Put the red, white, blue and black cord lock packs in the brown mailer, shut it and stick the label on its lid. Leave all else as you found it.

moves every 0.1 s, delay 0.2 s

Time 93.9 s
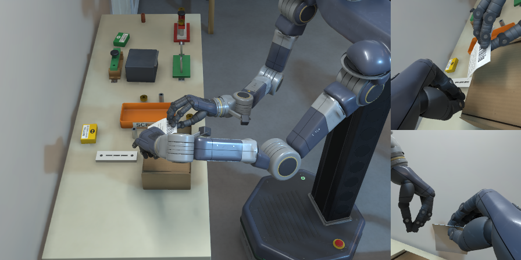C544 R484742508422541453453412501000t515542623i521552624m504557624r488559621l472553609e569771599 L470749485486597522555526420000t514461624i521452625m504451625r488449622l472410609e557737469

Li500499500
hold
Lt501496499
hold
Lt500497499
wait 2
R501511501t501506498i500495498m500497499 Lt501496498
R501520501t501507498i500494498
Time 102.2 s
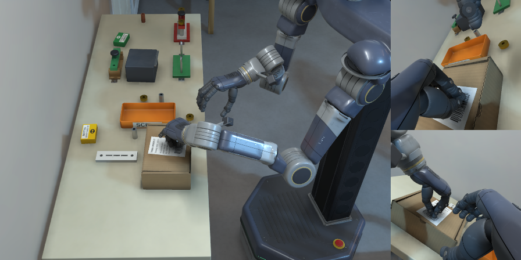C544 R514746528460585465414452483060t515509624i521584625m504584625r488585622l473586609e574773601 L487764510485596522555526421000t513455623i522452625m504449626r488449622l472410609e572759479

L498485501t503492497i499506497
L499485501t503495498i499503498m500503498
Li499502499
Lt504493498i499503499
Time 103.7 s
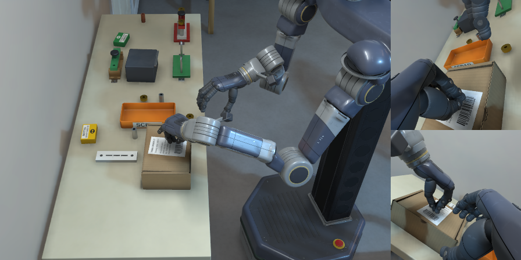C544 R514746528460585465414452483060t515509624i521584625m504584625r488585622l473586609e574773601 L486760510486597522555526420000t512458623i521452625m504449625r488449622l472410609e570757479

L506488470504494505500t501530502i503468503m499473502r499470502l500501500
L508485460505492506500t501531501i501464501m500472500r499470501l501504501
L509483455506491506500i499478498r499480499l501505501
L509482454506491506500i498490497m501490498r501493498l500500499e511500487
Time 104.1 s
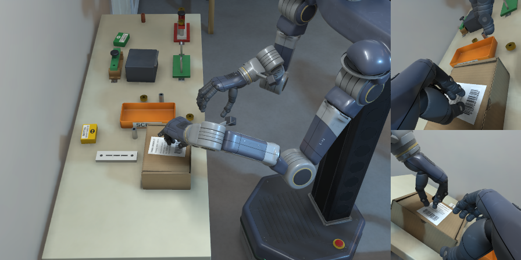C544 R514746528460585465414452483060t515509624i521584625m504584625r488585622l473586609e574773601 L488756501479595525558532425032t513477625i524431629m503430627r487430624l472411609e574758476

L508484458505493506500r501497499
L507486466504494505500t501500500i499499499r501498499
L505491478503496503500
L502496491501498501500i499501499
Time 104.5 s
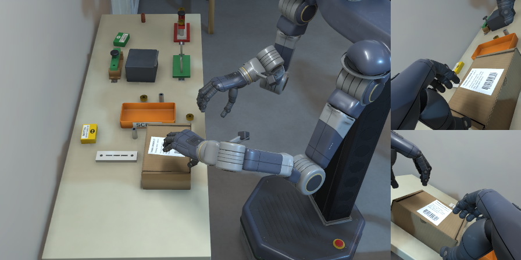C544 R514746528460585465414452483060t515509624i521584625m504584625r488585622l473586609e574773601 L490749483468590529563543435061t514492624i522415626m504416625r487417622l474417611e578759472

hold
Li499500500
hold
hold
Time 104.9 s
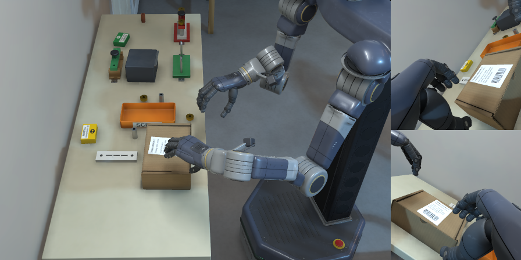C544 R514746528460585465414452483060t515509624i521584625m504584625r488585622l473586609e574773601 L491747477465589530564546439061t515491624i521416625m504415625r487415621l474417611e579758471

hold
hold
hold
hold
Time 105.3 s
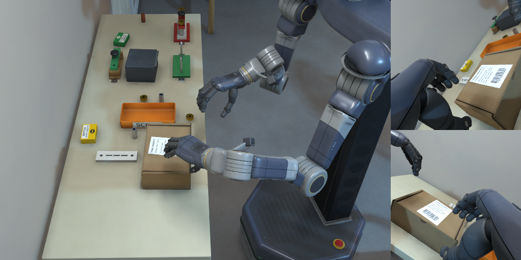C544 R514746528460585465414452483060t515509624i521584625m504584625r488585622l473586609e574773601 L491747478465589530564546439061t515491624i521415625m504415625r487415621l474417611e579758471

hold
hold
hold
hold
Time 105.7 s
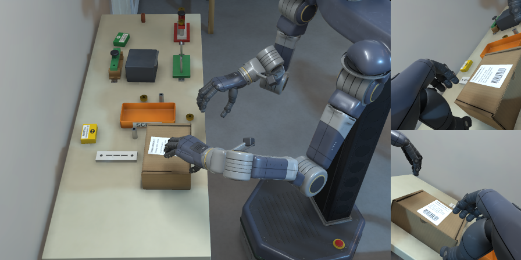C544 R514746528460585465414452483060t515509624i521584625m504584625r488585622l473586609e574773601 L491747478465589530564546439061t515491624i521415625m504415625r487415621l474417611e579758471

done
